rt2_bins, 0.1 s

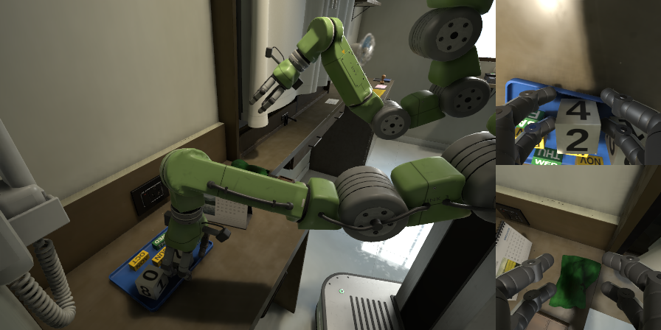R 528 -192 284, 67 0 -74, 0 -100 0, 50, tips 19 -33 146, 18 33 146, -18 33 146, -18 -33 147. L 621 227 32, 13 -1 -99, 9 100 0, 47, tips 18 31 147, 18 -32 147, -18 -31 147, -18 32 147. Camera 413 555 505, 17 -84 -51, -98 -20 0

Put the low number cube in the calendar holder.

0 128 128 128 128 128 128 153 128 128 128 128 128 128 128 128 128 128 128 128 128 128 128 128 128 128 179 128 128 128 128 129 128 128 129 128 128 127 128
